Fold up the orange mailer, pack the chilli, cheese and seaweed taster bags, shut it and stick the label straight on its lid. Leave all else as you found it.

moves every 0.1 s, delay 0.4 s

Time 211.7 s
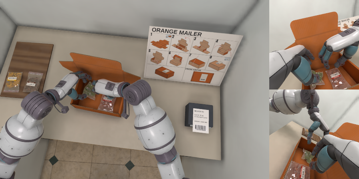C572 R462725319476596513411473537025t521535653i530580655m505581655e545721212 L441723321536593506484513402060t522472653i530384655m505400654e351733217

hold
hold
hold
hold
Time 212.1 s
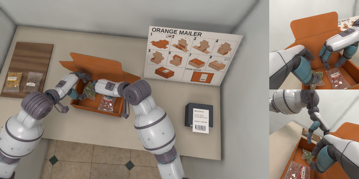C572 R462725319476596512411473537025t521535653i530580655m505581655e545721212 L441723321536593506484513402060t522472653i530384655m505400654e351733217

Le504503499
Le515510496
Le526516493
Le532518492
Le533517492
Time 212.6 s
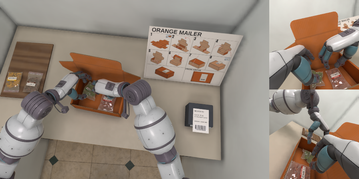C572 R462725319476596512411473537025t521535653i530580655m505581655e545721212 L441723321536593506484513402060t522472653i530384655m505400654e351733217

Le534515492
L500500500e534513492
Le535511492
Le536510492
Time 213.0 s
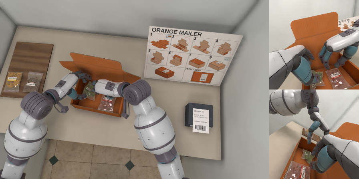C572 R462725319476596512411473537025t521535653i530580655m505581655e545721212 L441723321536593506484513402060t522472653i530384655m505400654e361739215

L501501500e534508493
Le521505496
hold
hold
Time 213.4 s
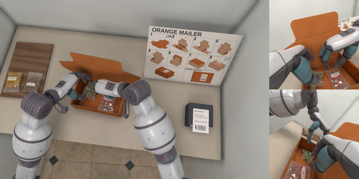C572 R462725319476596512411473537025t521535653i530580655m505581655e545721212 L441723321536593506484513402060t522472653i530384655m505400654e376745211

hold
hold
R503497499501498499500t500499500i500501500 L496499500500500501500t500506500i500506500m500499500
R513480496507490497500t500496500i500504500m500504500 L476495502501500507500t499514500i500514500m500498500
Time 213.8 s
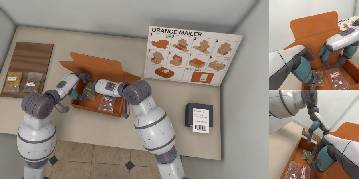C572 R462725319476596512411473537025t521535653i530580655m505581655e545721212 L441723321536593507484513402060t522472653i530384655m505400654e385748210

R524462493512482495500t500493500i500508500m500507500 L454491504503499514500
R531457493515479494500t500492500i500508500m500508500 L443491506502496517500
R534462496515478494500 L442495508500493517500
R538467501515477494500 L443498511499491516500
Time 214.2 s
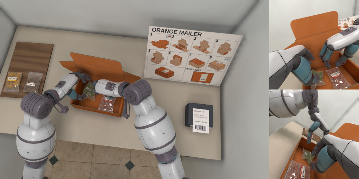C572 R463724318477596513410474533026t521535653i530581655m505581655e546721212 L439723321534594507484513402061t522475653i530387655m505400654e385747210

R540470505515477494500 L444502512499489515500
R540473506515478494500 L443504513499490512500
R541473506515478494500 L442504513499492509500
R541473506515477493500 L441506513499494505500
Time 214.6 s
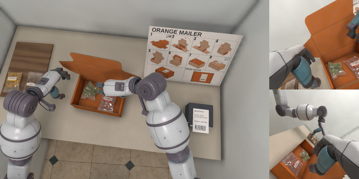C572 R477706317478593528402478498042t521527653i530589655m505589655e553712214 L413720324510599510488511401068t521486653i530398655m505398654e370742214

R537475506514479493500 L442508513499495503500
R523484504508487496500 L441509514499495501500
R509495502 L441509514499496500500
R501500501 L441509514499496499500
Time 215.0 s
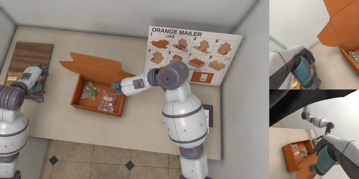C572 R494694320474587542408491461043t521527653i530590655m505589655e559701217 L387722330492599508500508400068t521486653i530398655m505398654e357738215

L441508514500496499500
L441508514500496499500
L446511513500497499500
L467524508500498500500
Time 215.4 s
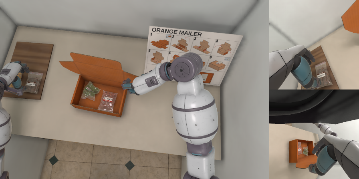C572 R503689321470584546415499447043t521526653i530590655m505589655e561694220 L361726335491599505507506400068t521486653i530398655m505398654e347734214

L490536502
L500527500
L501508500
hold
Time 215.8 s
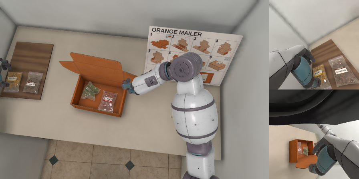C572 R502688321471584546415500447043t521526653i530590655m505589655e561694220 L337730341493600504512505401068t521486653i530398655m505398654e338730213

L501501499
hold
hold
L502509500t500496500i500504500m501503500
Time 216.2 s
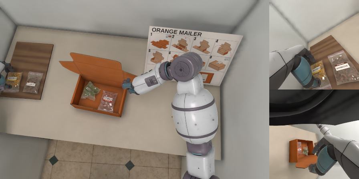C572 R503688322471584546415500447043t521526653i530590655m505589655e561693220 L336739341492600504512505401068t521486653i530398655m505398654e338732210

L503517499t500495500i500505500m501505500
L503521498t500495500i500505500m500505500
L502519498t500496500i500505500m500505500
L502513498t500496500i500505500m500505500
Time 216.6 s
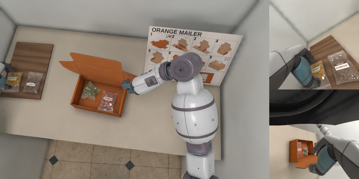C572 R502688322471584546415500447043t521526653i530590655m505589655e561693220 L336739341492600504512505401068t521486653i530398655m505398654e338733210

L501506499t500496500i500505500m500505500
Lt500497500i500505500m500505500
Lt500497500i500505500m500505500
Lt500497500i500505500m500505500
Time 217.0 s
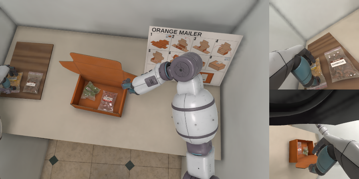C572 R502688321471584546415500447043t521526653i530590655m505589655e561693220 L337747340492600505512506401056t521480653i530403655m506404654e339735207

Lt500497500i500505500m500505500
Lt501497500i500506500m500505500
Lt501496501i500506500m500505500
Li500507500m500505500
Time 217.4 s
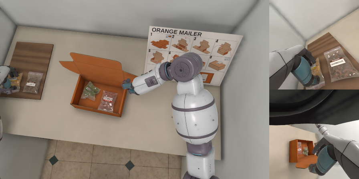C572 R503689321471584546415500447043t521526653i530590655m505589655e561694220 L338747340492600505512505401048t521477653i530407655m506409654e339736207

Lt501496500i500507499m500505499
Lt502494500i500508500m500506500
Lt502493500i500508500m500506500
Lm500505500
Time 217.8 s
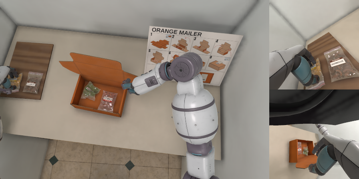C572 R503688321471584546415500447043t521526653i530590655m505589655e561694220 L337747340492600505512506401041t520474653i530411655m506414655e339736207

Lt501493500i500503499m500506500
Lt501493499m500507499
Lt500493499m500507499
Lt500497499i500504499m500502499
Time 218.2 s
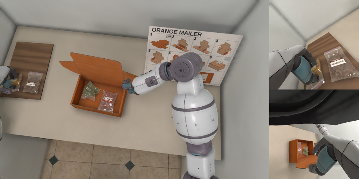C572 R503688321471584546415500447043t521526653i530590655m505589655e561694220 L338747340492600505512506401032t521470654i529417656m506418655e339736207

Lt501493499i500507499m500502499
L500504500t501489497i500510498m500504498
Lt502486497i500510498m500505498
Lm500505498
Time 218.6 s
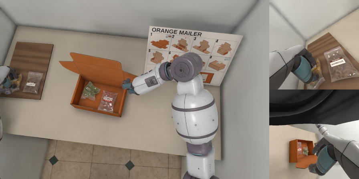C572 R503688321471584546415500447043t521526653i530590655m505589655e561694220 L338747340492600505512506401026t521467654i529418655m506422655e339736207

Li500507498
Lt500492498i500507498m500504499
Lm500504499
Lm500504499
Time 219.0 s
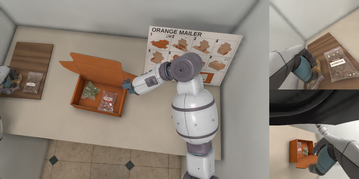C572 R503688321471584546415500447043t521526653i530590655m505589655e561694220 L338747341492600505512506401017t522460652i529423654m506423654e339736207

Li500507498m500504499
L500498500
L500490499t500494499
L500474500m501504499
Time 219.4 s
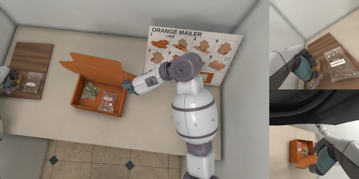C572 R503688321471584546415500447043t521526653i530590655m505589655e561693220 L338747341492600505512506401012t522458652i529424654m506425654e339736207

L500459500t501493498
L500452500t501493498i500505499m500504499
L500452499
L500466500t500493498
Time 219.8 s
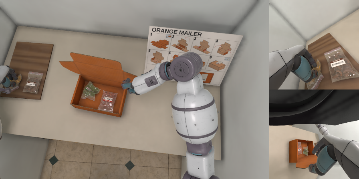C572 R502689322471584546415500447043t521526653i530590655m505589655e561694220 L338744340492600504512505401010t522457652i529428653m506426654e339736207

L500487500m500504499
Li500505499
hold
Lt501492498
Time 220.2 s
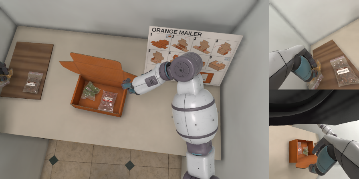C572 R503688321471584546415500447043t521526653i530590655m505589655e561693220 L338724340492600505512506401007t522456652i529429653m506428654e337729214

Lm500504498
L500500500i500505498
Lt501492498
Lm501504499
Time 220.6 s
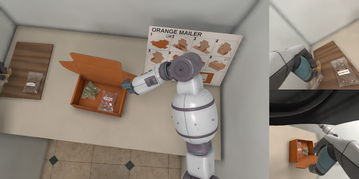C572 R502688322471584546415500447043t521526653i530590655m505589655e561693220 L338723340492600504512505401006t522456652i529429654m506429654e337727215

hold
hold
Li500506499
L502493501
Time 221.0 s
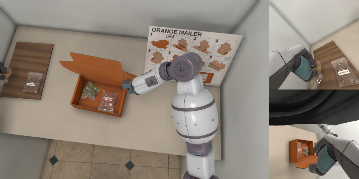C572 R502688322471584546415500447043t521526653i530590655m505589655e561693220 L338723340492600504512505401005t522455652i529430654m505429654e337727215

L507475503i500506498
L518465501501502500500t501491498
L536474495501503501500m500504499
L550489489500503501500m500504498
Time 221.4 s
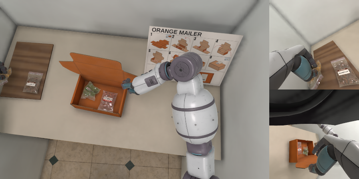C572 R502688321471584546415500447043t521526653i530590655m505589655e561693220 L338723340492600504512505401005t522455652i529430654m506430654e337727215

L555495486500503501500i500506498m500505498
L555497486501504501500t501490497
L554498486501504501500
L554498486501503500500
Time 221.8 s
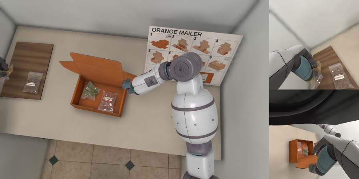C572 R502689321471584546415500447043t521526653i530590655m505589655e561693220 L349712339492600505509506401005t522455653i530430654m506430655e339724220

R500500500 L555499486501503500500
L555500486502503500500
L555499487503503499500
L555499487504503498500
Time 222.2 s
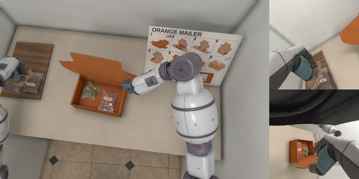C572 R502689322471584546415500447043t521526653i530590655m505589655e561693220 L373710334490599508504508400004t522455653i530430654m506431654e348729220

L554500488505502498500
L554500488506502497500
L555500489506502497500
L555500489507502497500
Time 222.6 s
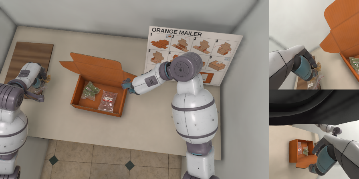C572 R503689322471584546415500447043t521526653i530590655m505589655e561693220 L397710328491599513500513401004t522455653i530430654m506431654e358733221

L555501489507501496500e514506496
L554503489507501496500e508503497
L553506490507502496500e503500501
L550515491505502496500e504502498
